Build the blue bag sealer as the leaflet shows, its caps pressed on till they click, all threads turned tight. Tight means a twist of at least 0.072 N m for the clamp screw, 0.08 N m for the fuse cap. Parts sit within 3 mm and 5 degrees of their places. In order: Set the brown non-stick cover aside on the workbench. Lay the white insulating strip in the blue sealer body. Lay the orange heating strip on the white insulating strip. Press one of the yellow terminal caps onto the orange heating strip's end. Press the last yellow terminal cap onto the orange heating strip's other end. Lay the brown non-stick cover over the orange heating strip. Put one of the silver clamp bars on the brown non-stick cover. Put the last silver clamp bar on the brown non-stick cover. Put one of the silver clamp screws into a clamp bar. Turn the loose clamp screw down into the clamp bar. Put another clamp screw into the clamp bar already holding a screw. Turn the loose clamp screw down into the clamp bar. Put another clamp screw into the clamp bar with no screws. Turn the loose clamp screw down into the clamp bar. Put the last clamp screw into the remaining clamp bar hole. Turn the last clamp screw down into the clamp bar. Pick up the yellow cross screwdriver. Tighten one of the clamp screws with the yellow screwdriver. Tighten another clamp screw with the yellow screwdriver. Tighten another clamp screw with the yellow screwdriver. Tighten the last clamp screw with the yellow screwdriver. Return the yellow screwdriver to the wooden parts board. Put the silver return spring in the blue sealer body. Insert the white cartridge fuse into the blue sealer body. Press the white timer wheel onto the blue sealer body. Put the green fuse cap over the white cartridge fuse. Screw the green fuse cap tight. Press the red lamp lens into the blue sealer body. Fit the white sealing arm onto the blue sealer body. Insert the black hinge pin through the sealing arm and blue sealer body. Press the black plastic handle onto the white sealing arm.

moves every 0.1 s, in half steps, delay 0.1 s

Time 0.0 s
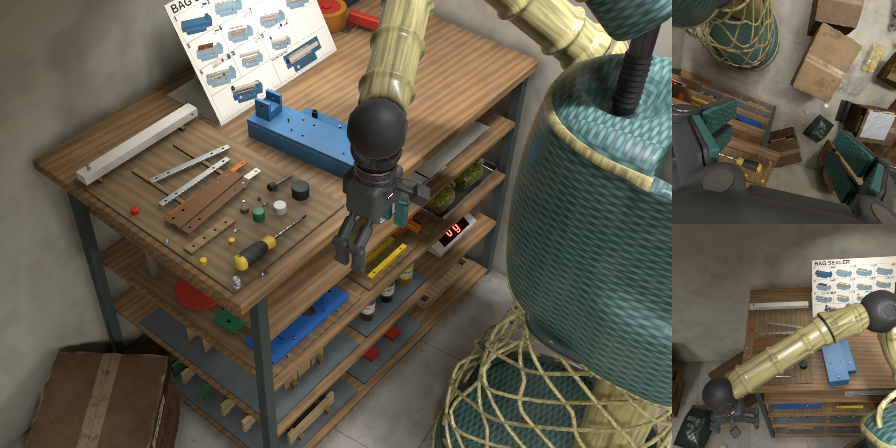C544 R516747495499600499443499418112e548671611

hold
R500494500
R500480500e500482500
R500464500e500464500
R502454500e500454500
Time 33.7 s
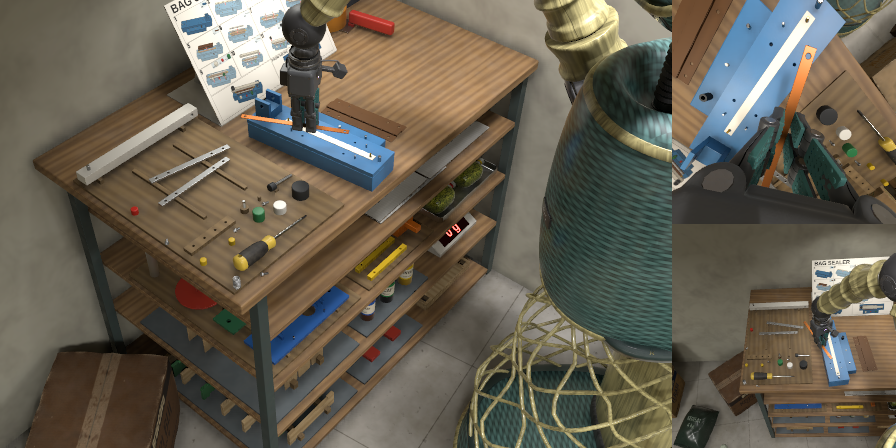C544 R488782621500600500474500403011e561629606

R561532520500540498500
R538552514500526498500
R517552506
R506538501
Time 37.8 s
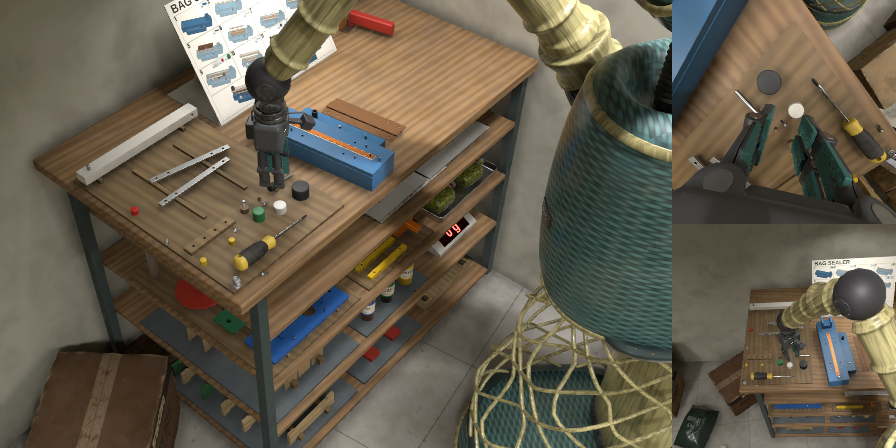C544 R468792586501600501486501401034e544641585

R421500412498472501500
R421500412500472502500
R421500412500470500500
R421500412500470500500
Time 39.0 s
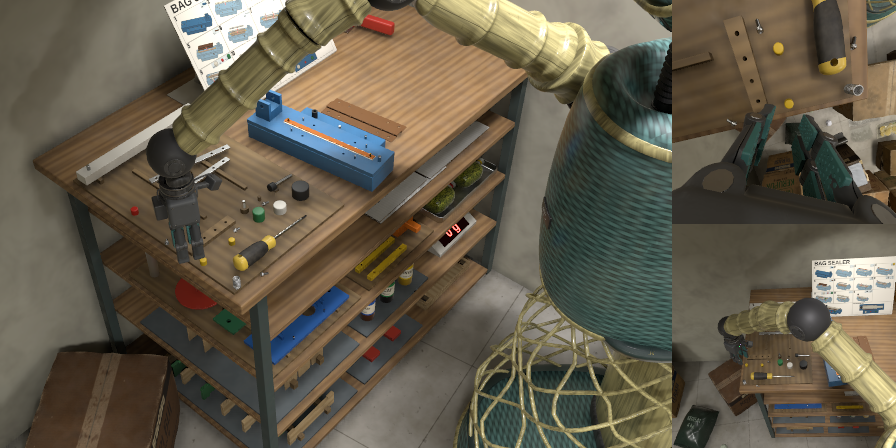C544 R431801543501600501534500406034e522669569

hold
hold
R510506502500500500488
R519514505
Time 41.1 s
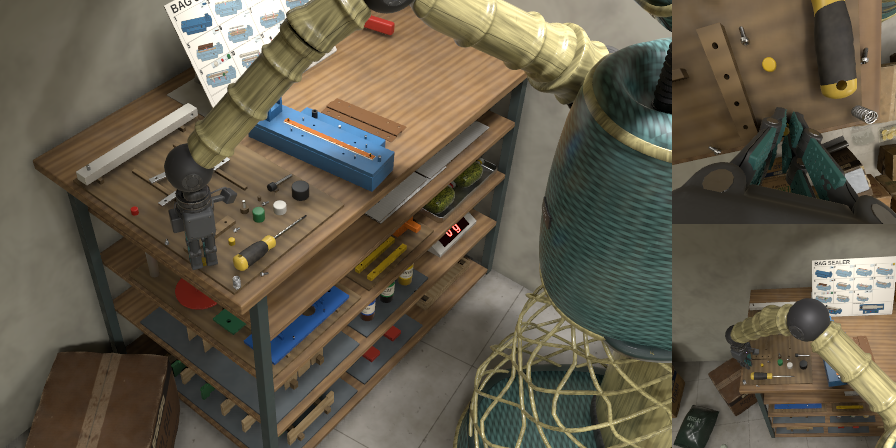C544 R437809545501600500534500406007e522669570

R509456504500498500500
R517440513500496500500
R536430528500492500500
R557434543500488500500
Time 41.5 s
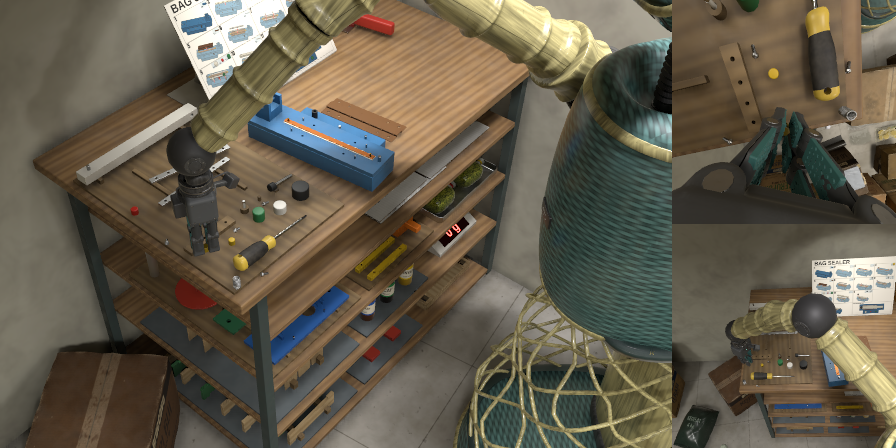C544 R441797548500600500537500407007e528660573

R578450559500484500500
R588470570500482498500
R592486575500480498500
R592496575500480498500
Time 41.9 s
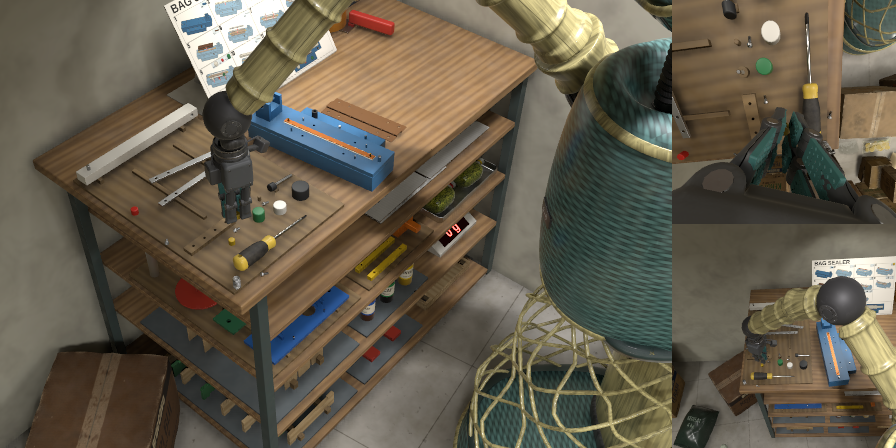C544 R458790563499600500549501413007e539645585

R595500574500480498500
R595500574500480498500
R593500573500480498500
R592500575500480498500
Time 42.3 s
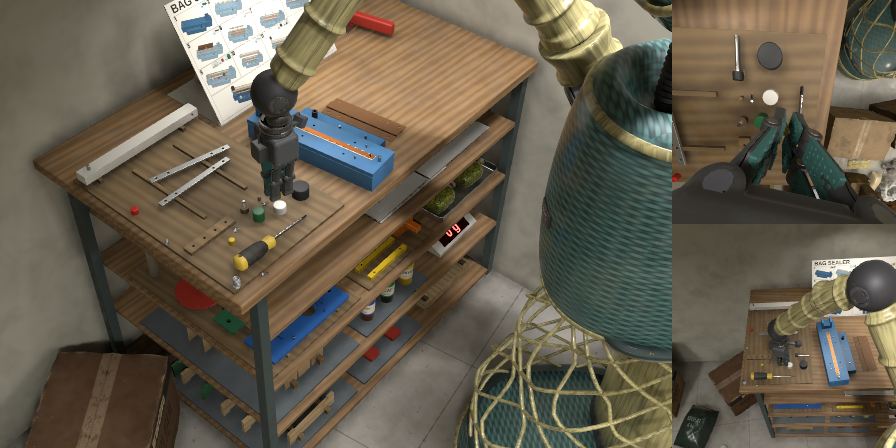C544 R475790577500600500560500420007e547638596

R593502573500480498500
R595500574500480498500
R593500573502480499500
R592500575502480499500
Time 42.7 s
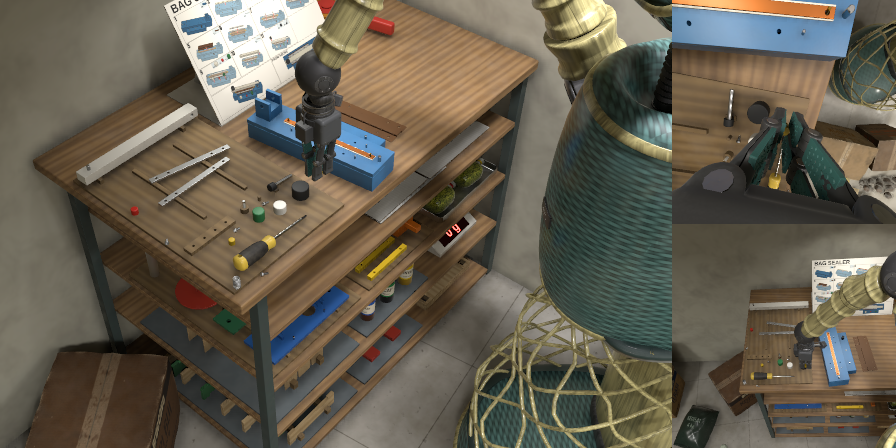C544 R497790595500600500573500431007e561630613

R591500573500480498500
R588500570500482500500
R574500560502484499500
R557502545502488499500
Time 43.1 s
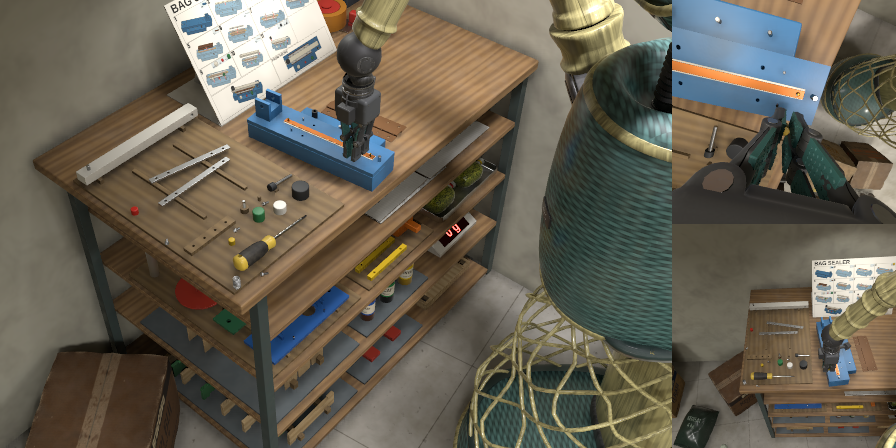C544 R514790609499600500581500441007e570627622

R532510527502494499500
R515518512500496498500
R505518505
R500510502500500500500
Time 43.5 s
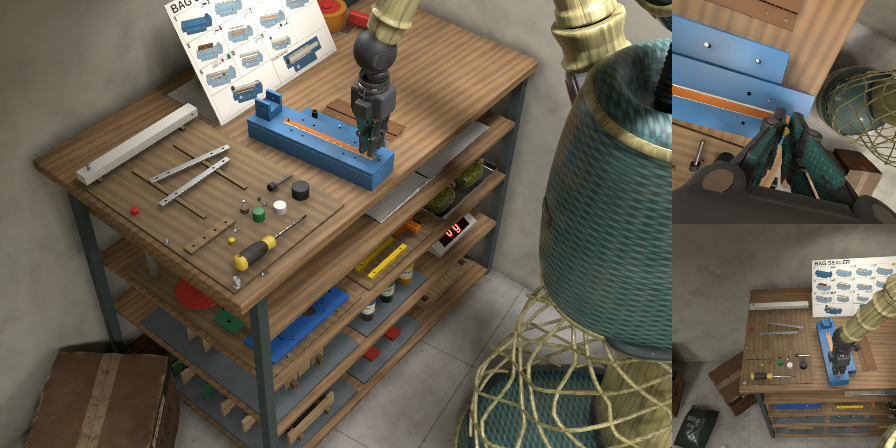C544 R520792614501600500584500445007e574626627

R500504500
hold
hold
hold
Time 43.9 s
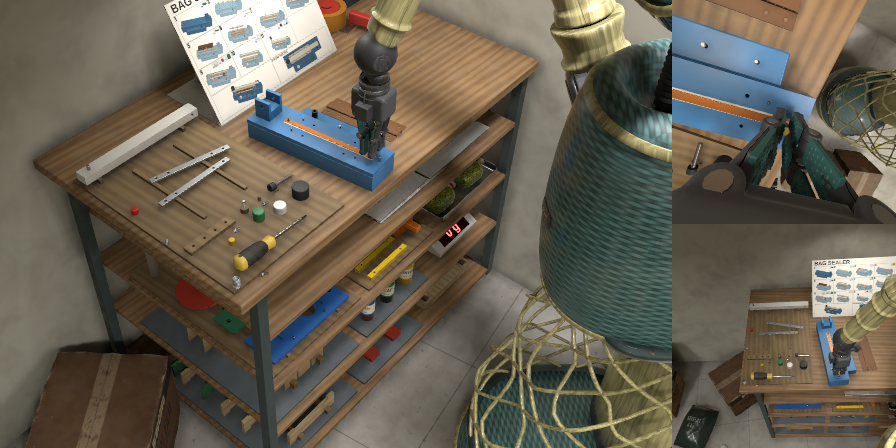C544 R520793615500600500584500445007e572627627

R498502500
R498504500
R498504501
R498504501501500502500
R498506500
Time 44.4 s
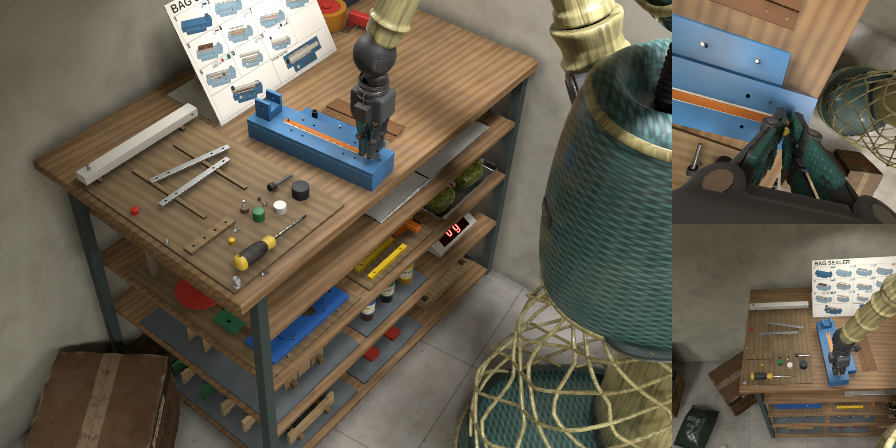C544 R520794615500600500584500445007e571628627

R500508498
R500508500
R500512500
R500508500
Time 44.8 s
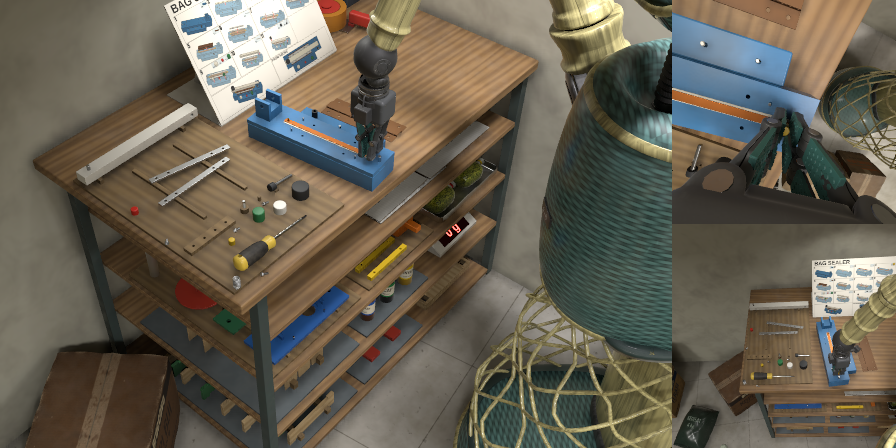C544 R520795615499600501584501445007e570628625

R500504498500500500500
hold
hold
R500506500
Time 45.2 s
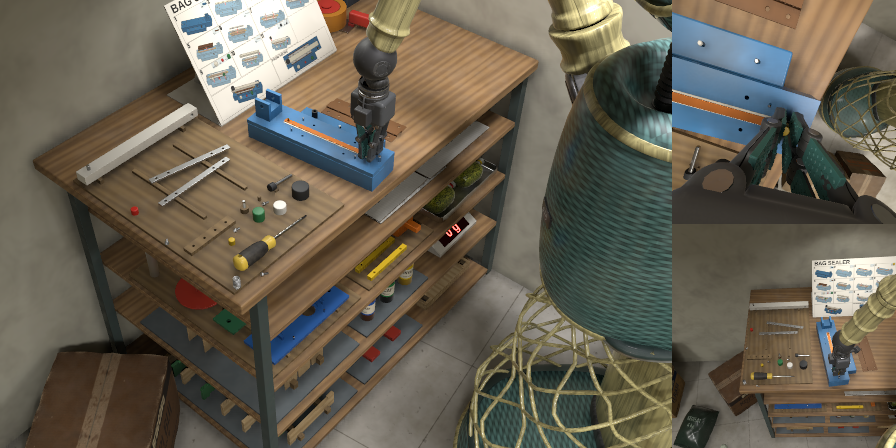C544 R520796615500600501584501445007e569628625

R500508500
R498514500
R498522500
R498528500
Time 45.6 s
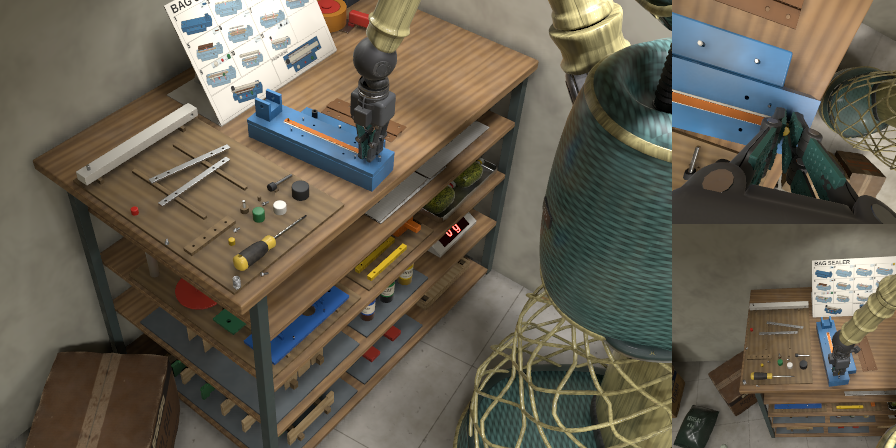C544 R520796615500600501584501445007e568629625

R498534500
R498538500
R500540500
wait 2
R500534500
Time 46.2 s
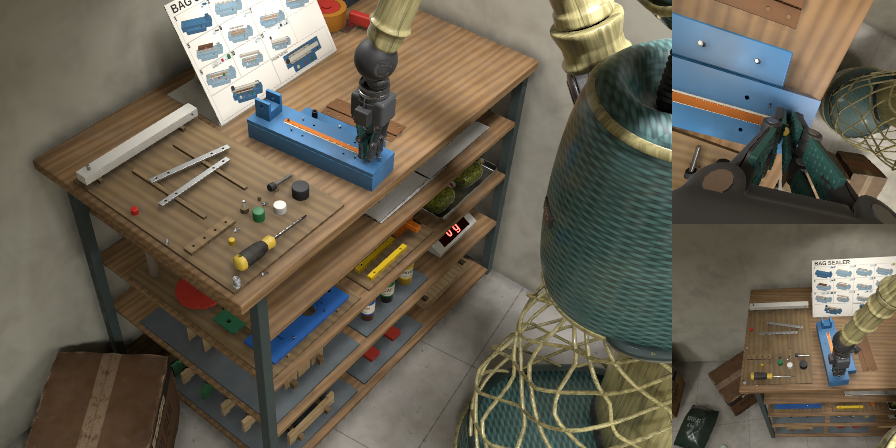C544 R520796615499600501584502445007e568629624

R500528500
R500518500
R500506500
R500500500
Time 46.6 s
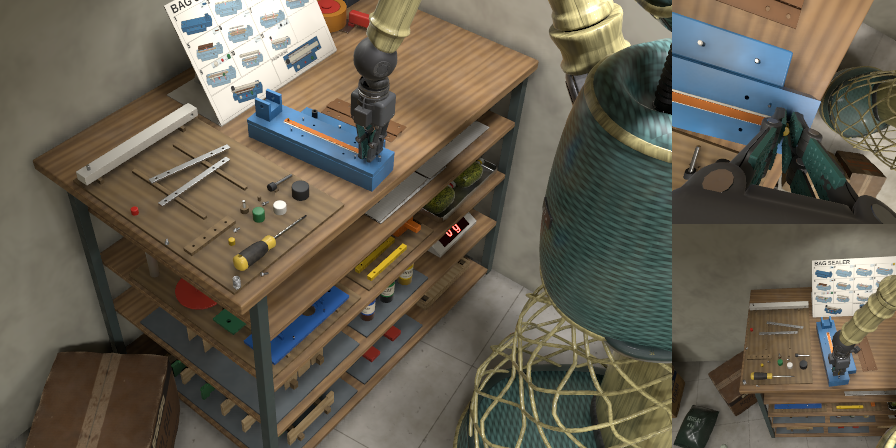C544 R520796615499600501584501445007e569629625

R500496500
hold
hold
R500494500500500500510
R500494500500500500505
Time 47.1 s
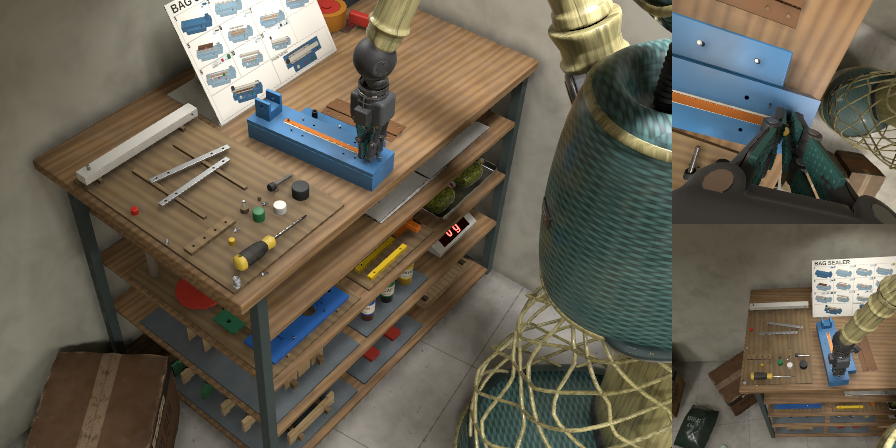C544 R520796615500600501584501445007e569629625

hold
R500500498
hold
hold
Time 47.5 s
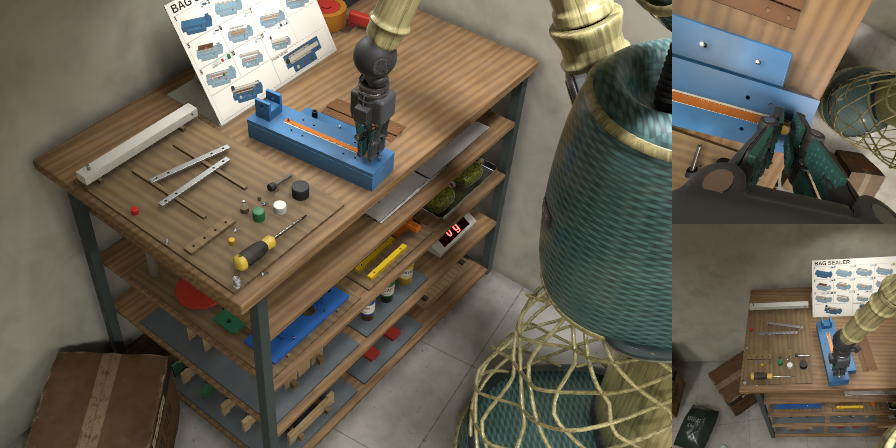C544 R520795615500600501584501445012e570628626

hold
R500480498500500500522
R497466497500502500500
R485470488500510500500
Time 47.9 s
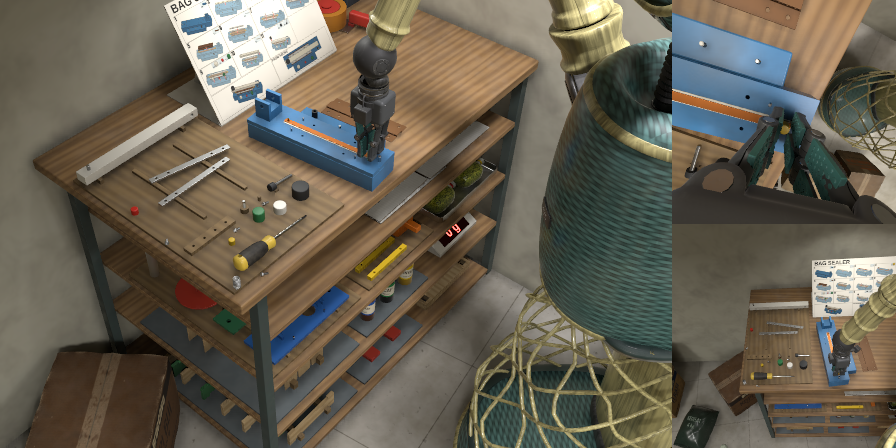C544 R519794615500600501584501445018e571628626

R467486477500518500500
R442498460500530500500
R425500448500540500500
R414498439500546500500
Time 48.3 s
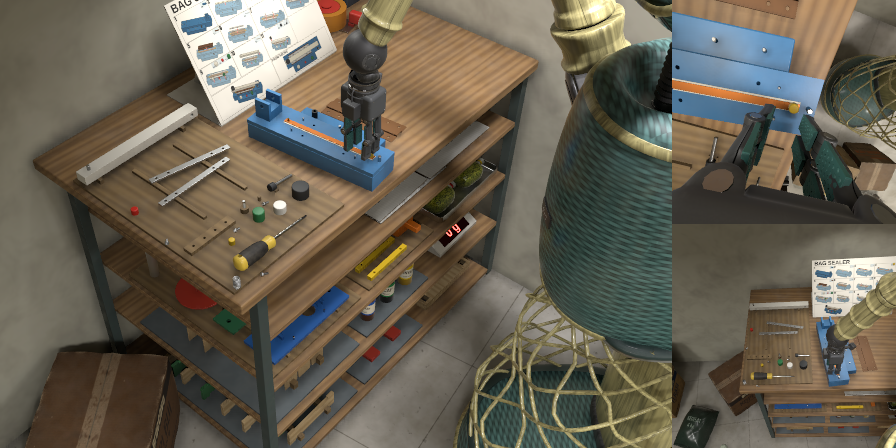C544 R510790608500600501573501431034e567627617

R407498435500550500500
R403500434498552500500
R403500434498552500500
R403500434500552502500
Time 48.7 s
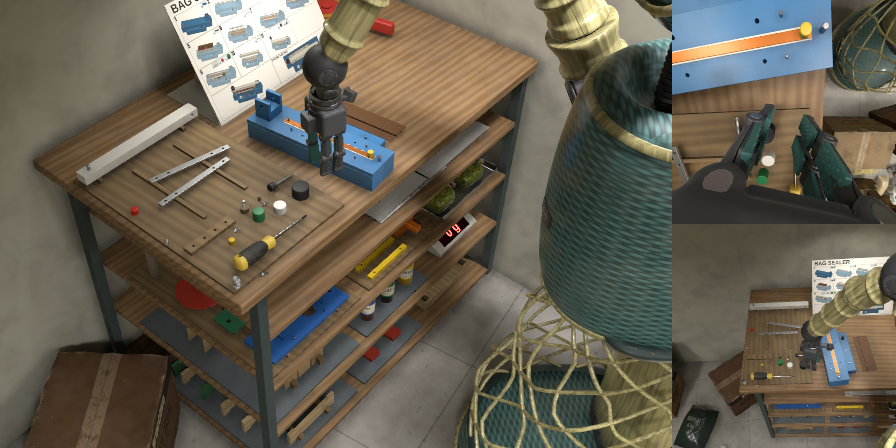C544 R491790594501600501543500410034e555632601

R403498434500552502500
R403498434500552502500
R403500434500552502500
R403500434500552502500
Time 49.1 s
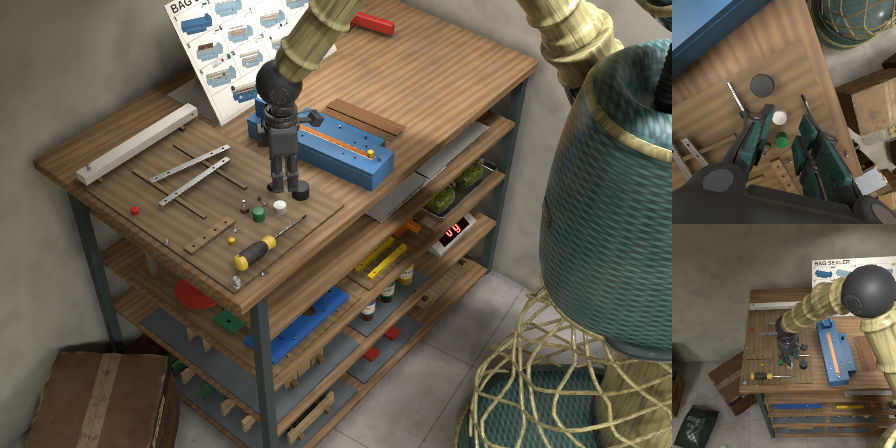C544 R470790579501600501505501400034e546640582

R405500435500550502500
R413500443500546502500
R424506452500540502500
R445526463500530502500
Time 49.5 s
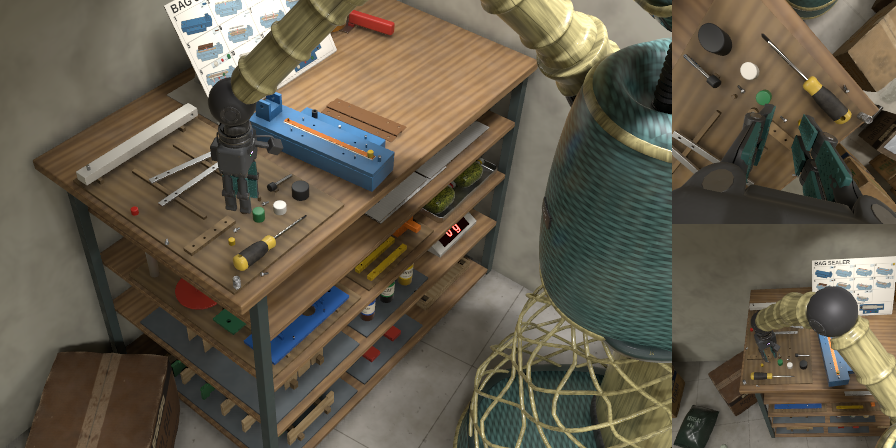C544 R453790567501600501473501404034e539648570

R467548477500520500500
R484552492
R494542499500502502500
R501522502
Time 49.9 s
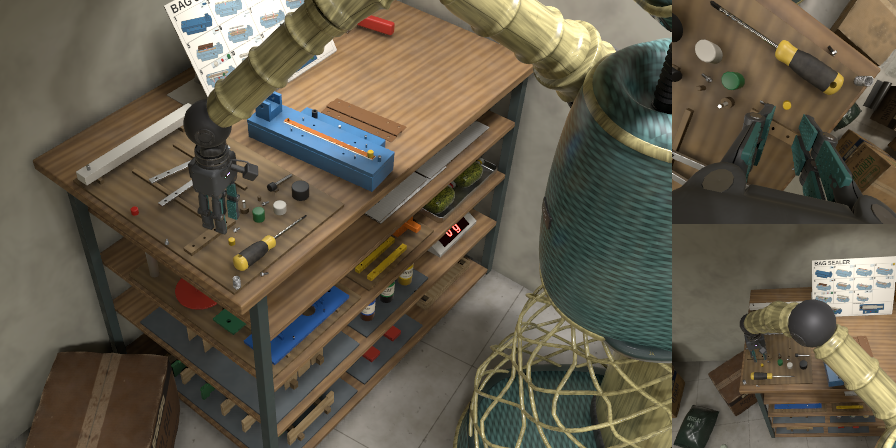C544 R445798561502600501458501409034e532658563

hold
hold
hold
R505506497500500500487
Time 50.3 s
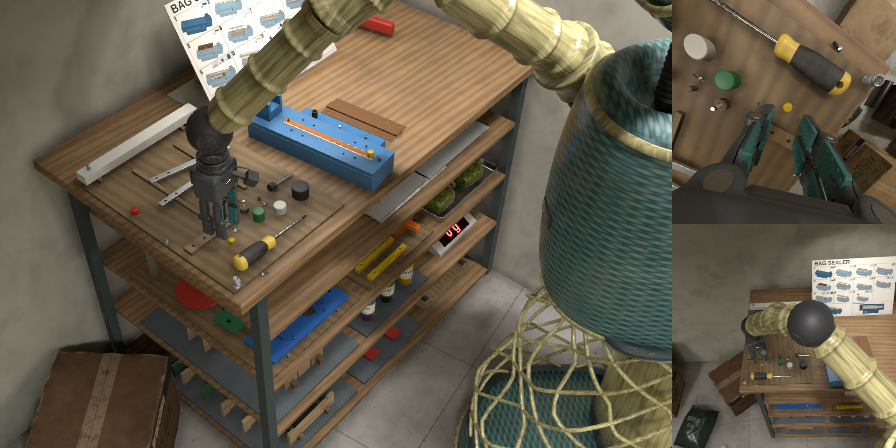C544 R445801561501600500458500409034e531659563

R512512493
R521524489
R523532489
R516532494
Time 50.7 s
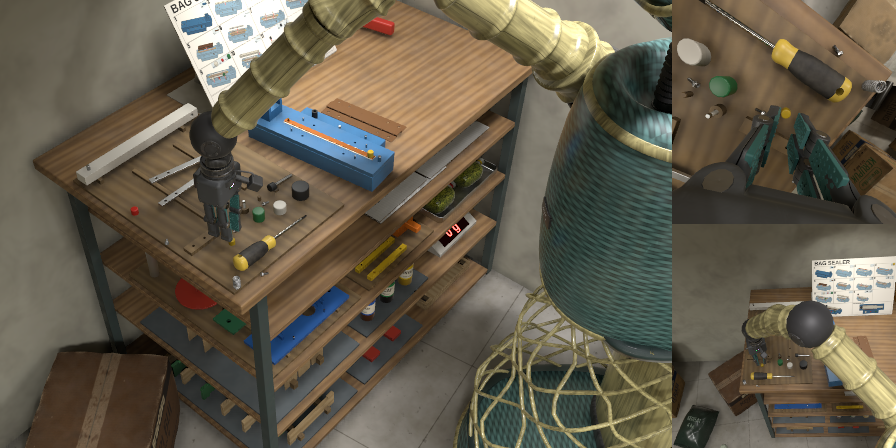C544 R448805560501600500458500409021e531660562

R507524498
R502512499
hold
hold
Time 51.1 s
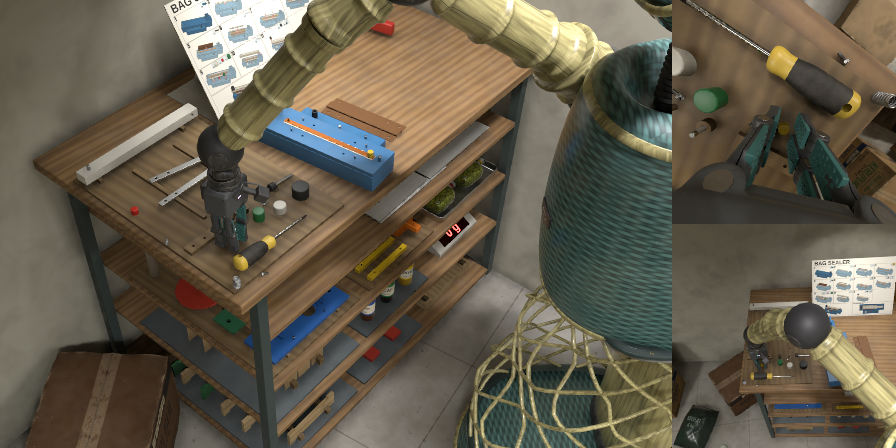C544 R449809559501600500458500409021e530661561

R500498500500500500478
hold
hold
hold
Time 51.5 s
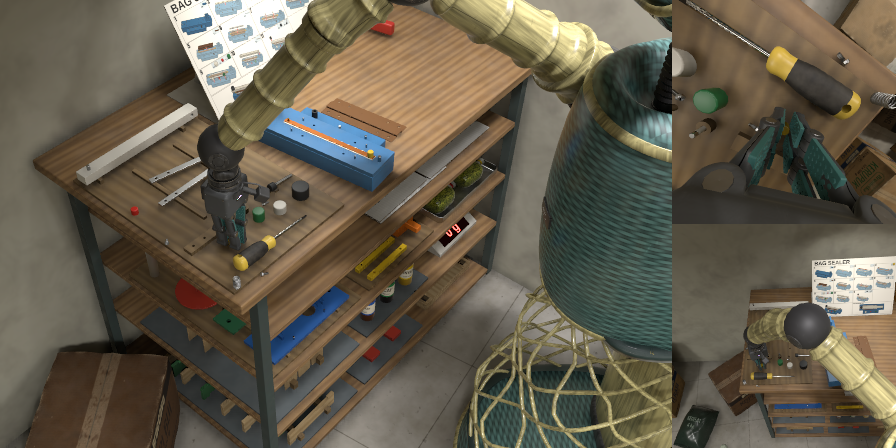C544 R450809559501600500458500409008e530661561

hold
hold
R500490500
R500478502
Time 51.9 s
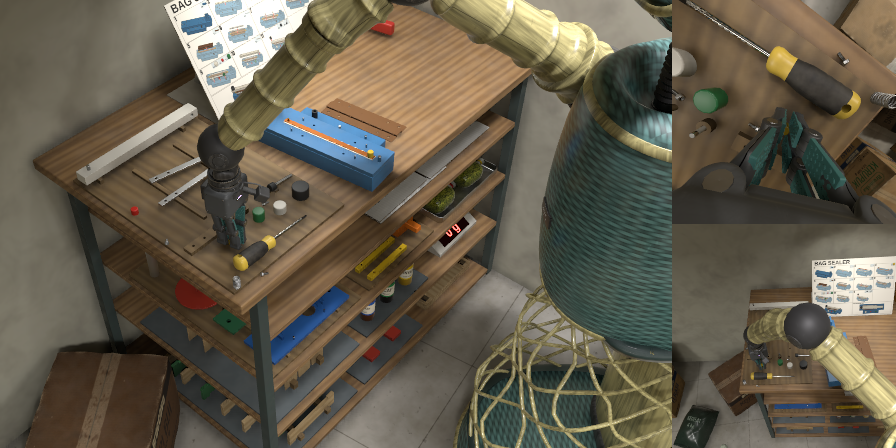C544 R449809559501600500458500409007e530661561

R502458507500498500500
R508440518
R514424541500498498500
R521416563500496498500
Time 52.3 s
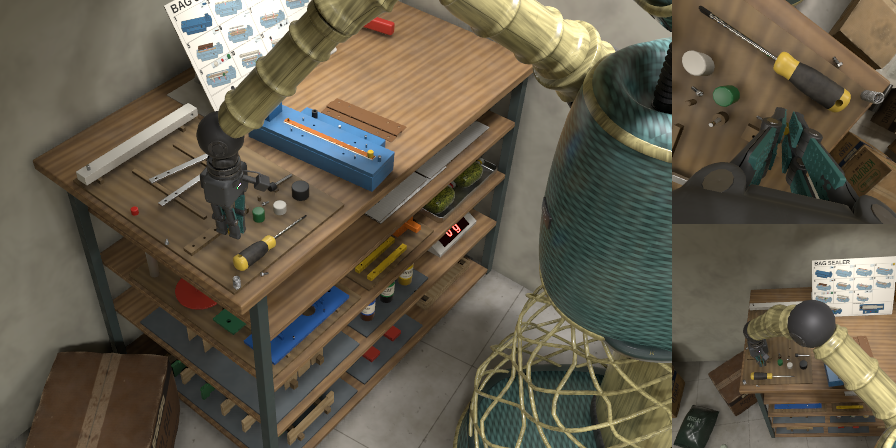C544 R450799562500600500459500409007e536653565

R527422587500494500500
R534434603500492500500e541446564
R536454610500492498500e532458568
R534474612500492498500e523470572
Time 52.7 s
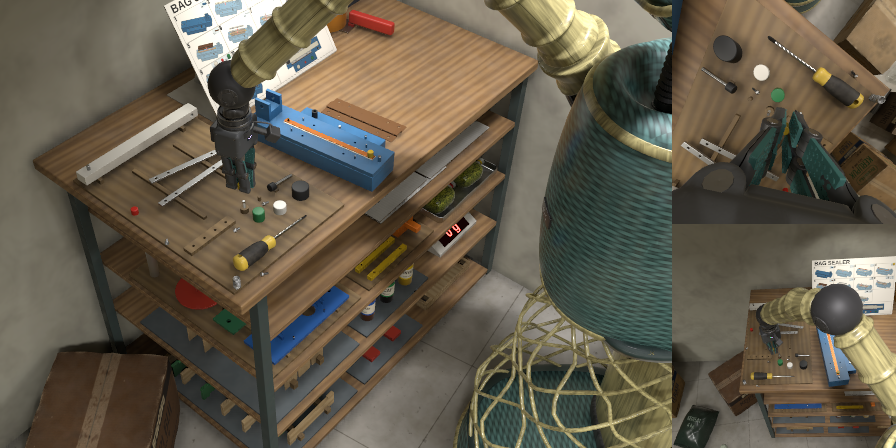C544 R455785579500600500462500407007e543644575

R534490612500492498500
R535498612500492500500
R535500612502494500500
R534498612502494500500
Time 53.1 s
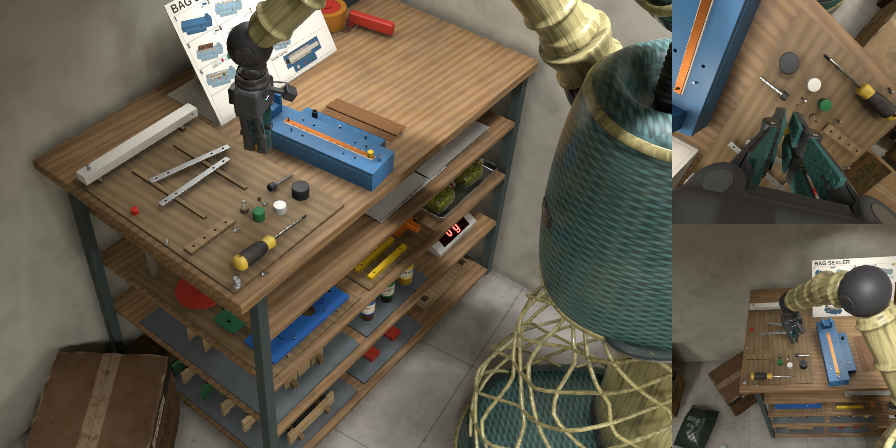C544 R463781606500600500468500405007e548637596

R534500610502492499500
R534500610500492500500
R534500603500494500500
R532504595502494500500
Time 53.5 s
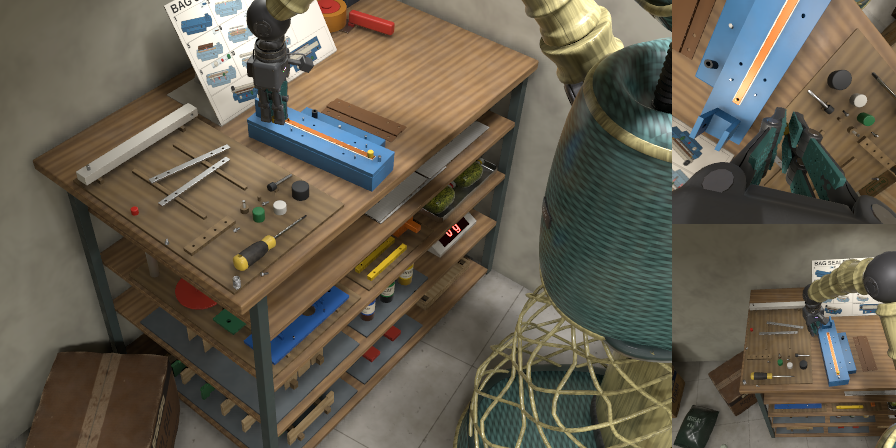C544 R469781627501600500473500404007e551636609

R523524572502494499500
R513542547
R506548524
R502542509
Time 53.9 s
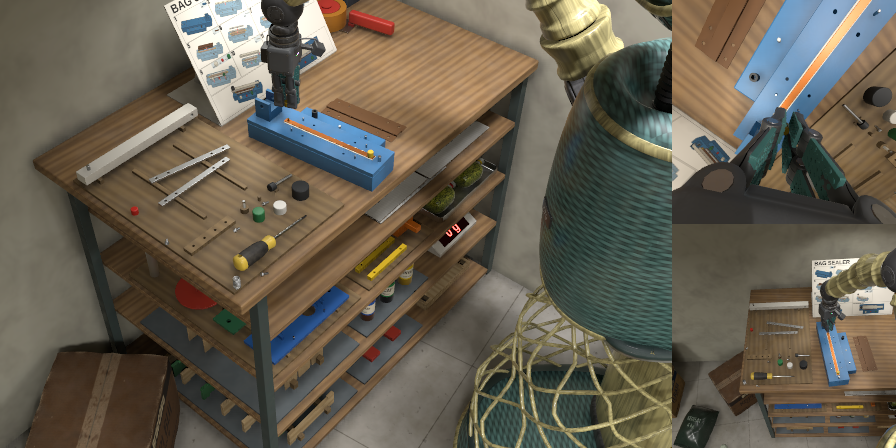C544 R474785644501600500477500403007e551638620

R502526499
R501510496
R499502498
R500502500
